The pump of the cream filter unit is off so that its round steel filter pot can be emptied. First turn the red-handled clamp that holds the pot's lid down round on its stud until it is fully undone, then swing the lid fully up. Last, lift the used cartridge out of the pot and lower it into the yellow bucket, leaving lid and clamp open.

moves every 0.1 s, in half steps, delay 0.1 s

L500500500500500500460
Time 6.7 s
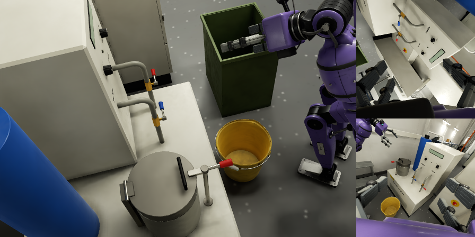C553 R553638578446531422417495556128e649674617 L520655421426555538436458436128e605691371

L500500500483512511460
L500500500456532524460
L500500500437546535500
L500500500428554539500e505496497
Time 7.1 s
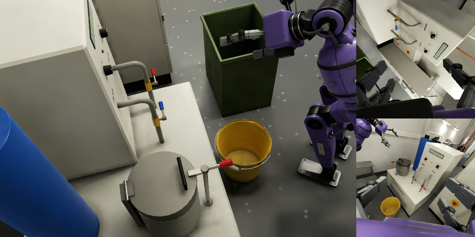C553 R553638578446531422417495556128e650674617 L520655421425555538433438459127e605691371

L500500500424558541460
L500500500423558542472
L500500500423558544500e505496497
L500500500423558544500
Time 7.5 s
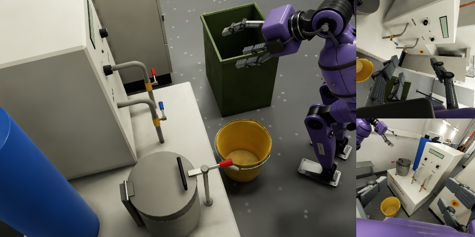C553 R553638578446531422417495556128e650674617 L520655421426555538455416531079e607689370

L500500500423558542500
L500500500421556543500
L500500500422558545500e504500500
L502500499423558542500
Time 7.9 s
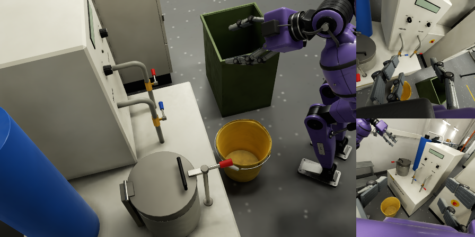C553 R553638578446531422417495556128e649674617 L520655421425554538505447585079e609687369

L500500500423556542500
L500500500424556541500
L498508492436546529500e502492495
L492518479452526512500
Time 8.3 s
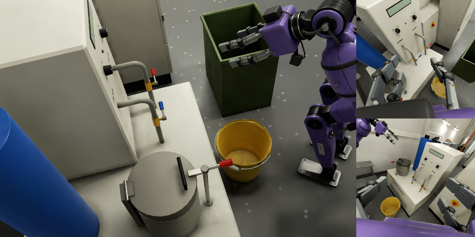C553 R553638578446531422417495556128e650674617 L520655421426555538550508586079e610686368

L486530467463514502500
L485542456464512500500
L484550448464512500500
L480556441463512498500
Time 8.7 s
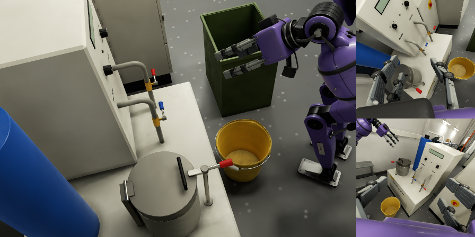C553 R553638578446531422417495556128e649674617 L517662413429564530561534572079e612683366

L481560438465510497500
L485562441466510499500
L489566441464512500500
L490568443464512500500e529506506
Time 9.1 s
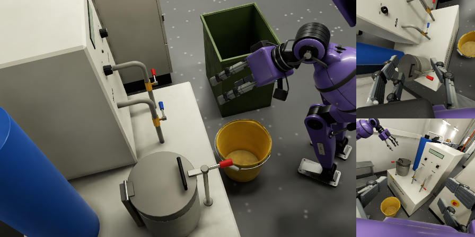C553 R553638578446531422417495556128e650674617 L514676400433572518568549555079e618682366

L494568445464510500500
L494570447464510500500
L498572450464512500500
L501572451464512500500
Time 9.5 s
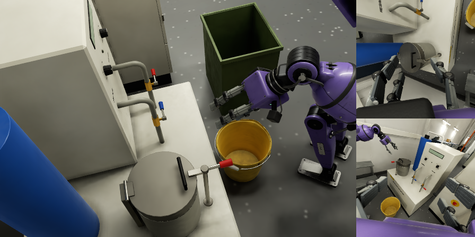C553 R553638578446531422417495556128e650674617 L512692388435576504573560533079e625683367

L503572452462510500500
L506574453464510500500e533512513
L501574457464512500500e525516515
L494572461464512500500e515514513
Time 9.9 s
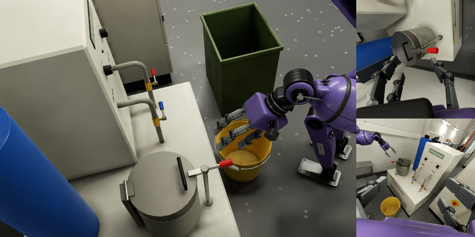C553 R553638578446531422417495556128e650674617 L513708377436576489575565508079e632684369

L482566467466510499500e498518510
L470556475469510500500
L465542483476508501500
L468532489485504501500
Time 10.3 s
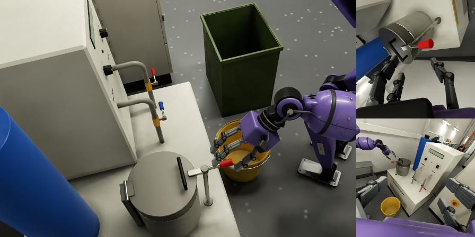C553 R553638578446531422417495556128e649674617 L509722370435572476576563486079e632687371

L479520494491502500500
hold
L498500501
hold
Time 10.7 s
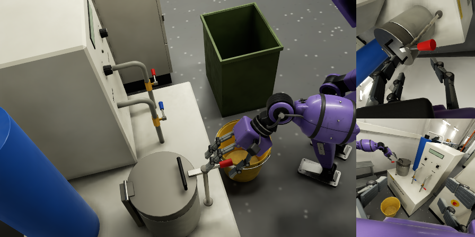C553 R553638578446531422417495556128e649674617 L505725369435571472576562481079e628689371

hold
L495504504
L491510513
L487514524503498501500
L488514530504496503500
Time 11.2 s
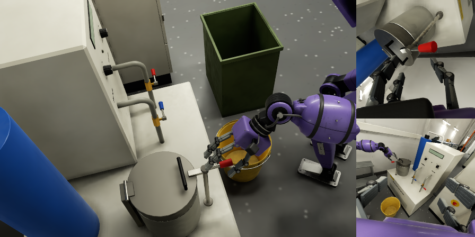C553 R553638578446531422417495556128e649674617 L504726370435571472576562481079e627690372

L490514538508492503500
L490514545516484506500
L483514548520480508500e477556544
L473512549520480508500e468558549
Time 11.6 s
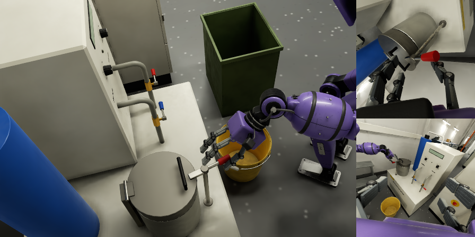C553 R553638578446531422417495556128e649674617 L502729377435571472575565491079e623697377

L463508542521480507500
L455506535521478507500
L452502525520480508500
L450500515518482509500
